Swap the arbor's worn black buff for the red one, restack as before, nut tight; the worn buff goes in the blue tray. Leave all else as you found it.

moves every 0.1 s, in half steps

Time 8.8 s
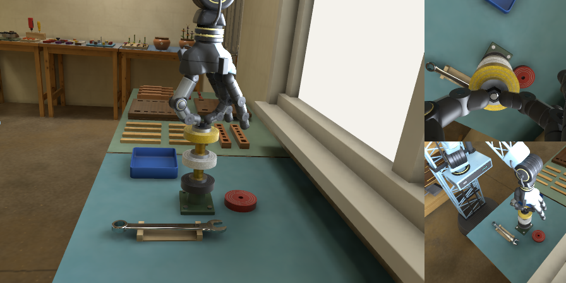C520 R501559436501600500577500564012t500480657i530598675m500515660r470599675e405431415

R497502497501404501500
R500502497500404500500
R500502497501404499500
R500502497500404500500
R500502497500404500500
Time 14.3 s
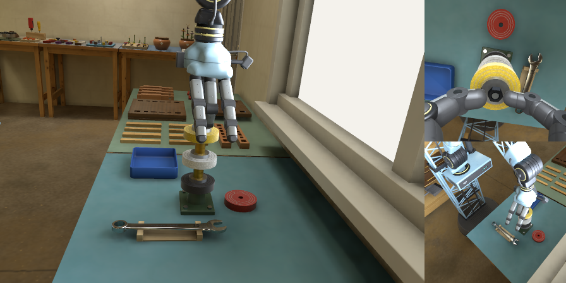C520 R501559436500600500515500401022t500476657i530624657m500521660r470624657e402430431

R500500500500598500500
R500500500500598500500
R500500500500598500500
R500500500499598501500
R500500500499598501500
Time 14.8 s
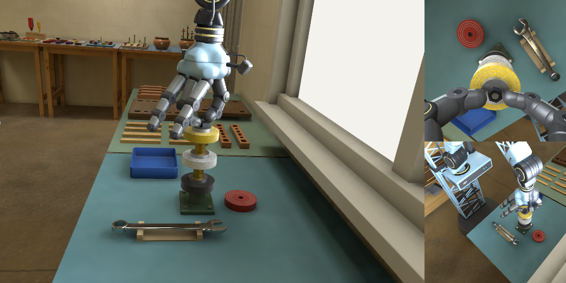C520 R501559436500600501434500425022t500476657i530624657m500521660r470624657e402431438

R500500500499598501500
R500500500499598499500
R500500500499590499500
R500500500500558500500
R501500499500524500500
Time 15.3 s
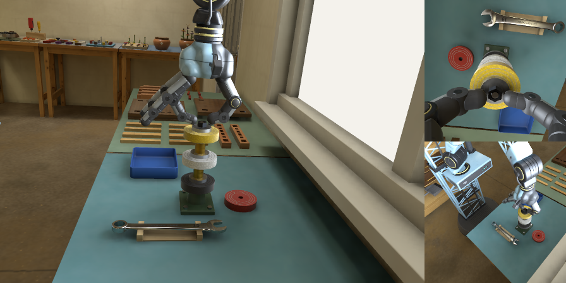C520 R501559436500600501401500484022t500476657i530624657m500521660r470624657e401432445

R501500499
hold
hold
R500500500499498501500t500503501m500496500
R499500499500496500500t500505501m500495500
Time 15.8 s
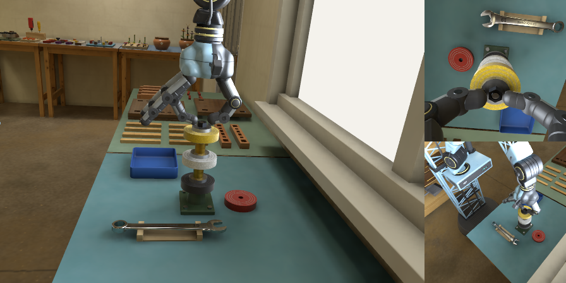C520 R501559436500600500401500484021t500477657i530624657m500521660r470624657e401432445

R500500500500494500500m500495500
R500500500500486500500t500504500m500499500
R500500500500456500500t500500499i500499501m500497498r500499501
R500500500500424500500t500501498i500496504m500495497r500496504
R500500497501406501500i500495505r500495505
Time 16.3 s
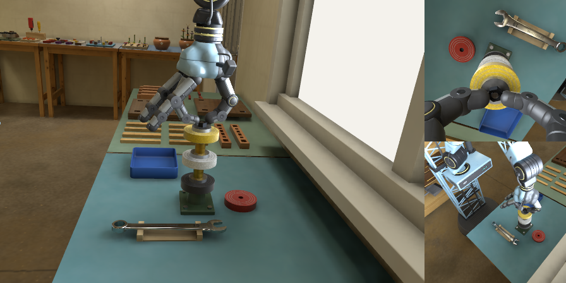C520 R501559436500600500414500449014t500480657i530623658m500517660r470623658e401431443

R501500499501402501500t500502499i500493506m500494498r500493506
R501500499500400500500
R501500501501400499500t500503499m500494498
R501500501501402499500i500495503m500493497r500495503
R501502501500402500500t500504498i500494504m500492496r500494504
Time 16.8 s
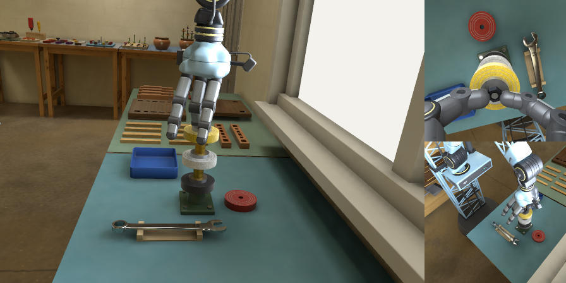C520 R501559436500600500484500401013t500480657i530614665m500517660r470614665e402430435

R500502500500402500500i500492505m500491496r500492505
R500500500501402501500t500505498i500492505m500490496r500492505
R500500500501404501500i500492505r500492505
R499502501500404500500t500506497i500492505m500489495r500492505
R499502501501406499500i500492505r500492505e503498468
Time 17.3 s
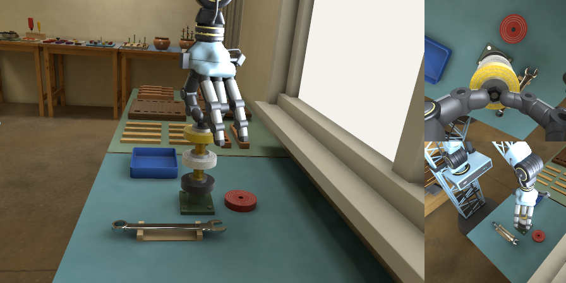C520 R501559436500600500564500423013t500480658i530603672m500516660r470603672e403430429

R499502501501406499500i500493504m500490495r500493504
R500502500501406501500t500505498m500491496
R500502500500406500500i500497501r500497501
R500502500500406500500i500498501r500498501
R499502499500404500500i500498501m500492496r500498501
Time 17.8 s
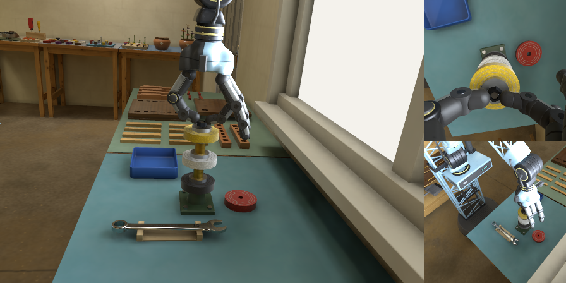C520 R501559436500600500600500494013t500480658i530597676m500516660r470597676e403430422

R499502499500402500500i500498501r500498501
R499502499501400501500t500504498
R499502499501400501500
R500502500500402500500
R499502499501402499500
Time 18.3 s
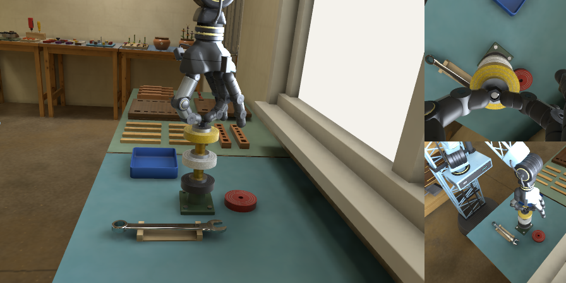C520 R501559436500600500569500573013t500480658i530595676m500516660r470595676e404430415

R499502499501402499500
R500502497500402500500
R500500497500402500500
R501500499500402500500
R501500499500402500500e509510459
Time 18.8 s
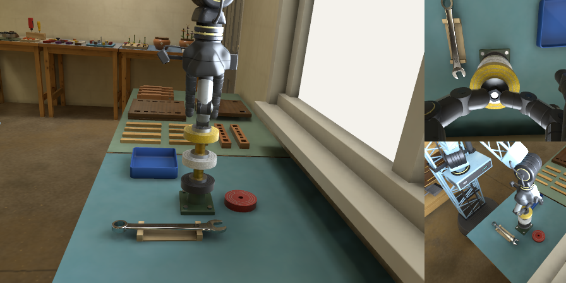C520 R501559436500600500489500599013t500480658i530595676m500516660r470595676e405432408

R501500499500402500500
R501502499501400501500
R501502499500400500500
R501502499500402500500
R501500499500402500500
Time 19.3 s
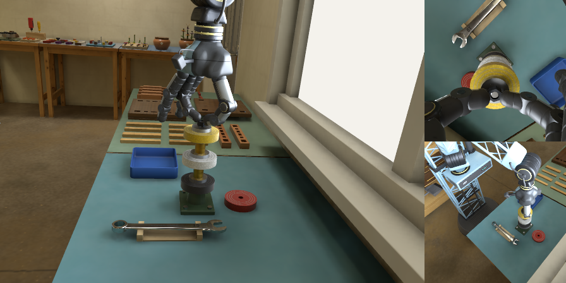C520 R501559436500600500417500556013t500481658i530595676m500516660r470595676e407434398

R501500499500402500500
R501500499501402499500
R501500499501402499500t500504498i500499500r500499500
R503502500500428500500
R503502500500466500500m500492497
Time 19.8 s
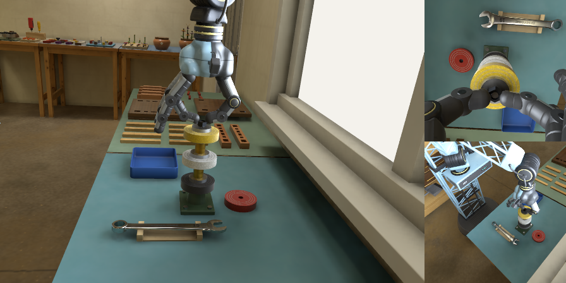C520 R501559436501600500401500485012t500481658i530594677m500516660r470594676e409438388

hold
hold
R501502501500504500500t500503498m500493497
R501502501500506500500t500501499m500497499
R501502501500506500500t500499500m500499500
